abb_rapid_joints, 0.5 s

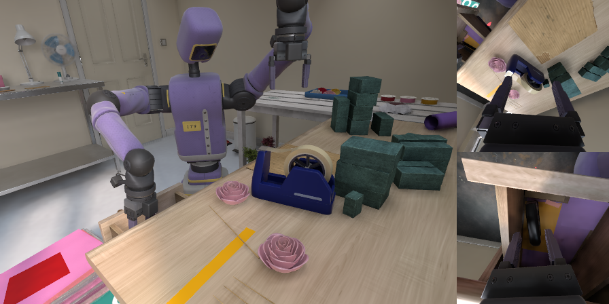R joints 115 22 -130 76 -76 64 168, 473 -136 90, 3 -14 -99, -86 50 -10, 40. L joints 165 43 -127 75 127 -111 24, 379 249 412, 0 0 -100, 0 100 0, 68. Torso joints 154. Camera 1005 76 498, -93 3 -38, 5 100 -5
T_ROB_R: MoveAbsJ [115.3,21.6,-129.8,75.9,-75.7,64.0,168.4], vmax, fine, tool0;
T_ROB_R: g_MoveTo 40.1;
T_ROB_L: MoveAbsJ [164.5,43.3,-126.5,74.6,127.1,-110.8,24.2], vmax, fine, tool0;
T_ROB_L: g_MoveTo 68.0;
Set_torso [154.2];

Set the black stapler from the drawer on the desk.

T_ROB_R: MoveAbsJ [103.8,17.8,-128.5,65.5,-79.8,60.3,166.6], vmax, fine, tool0;
T_ROB_L: MoveAbsJ [164.4,43.4,-126.6,74.9,127.0,-110.6,24.3], vmax, fine, tool0;
Set_torso [155.4];
